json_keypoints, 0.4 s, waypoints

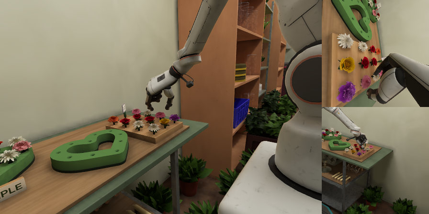R 665 -234 109, 35 -37 -86, 72 69 0, 34, tips 21 27 177, 22 105 178, 9 62 105, -14 57 94, -30 56 85. Base. Camera 92 404 318, 64 -73 -24, -76 -65 -6
{"arm": {"points": [622.8, -189.6, 211.9, 645.4, -253.3, 109.1, 684.8, -215.6, 108.9], "thumb": [21.5, 27.5, 176.7], "index": [21.6, 104.9, 178.4], "middle": [9.0, 61.7, 105.4], "ring": [-13.7, 57.2, 93.8], "little": [-30.5, 55.7, 84.8]}, "base": [0.0, 0.0, 0.000]}

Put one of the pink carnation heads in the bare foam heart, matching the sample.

{"arm": {"points": [624.2, -190.1, 184.5, 647.0, -254.0, 81.8, 686.7, -216.1, 81.7], "thumb": [21.5, 28.7, 176.6], "index": [21.5, 103.5, 178.4], "middle": [8.4, 61.7, 105.5], "ring": [-13.8, 57.1, 94.1], "little": [-30.2, 55.7, 84.9]}, "base": [-0.3, 0.1, 0.000]}
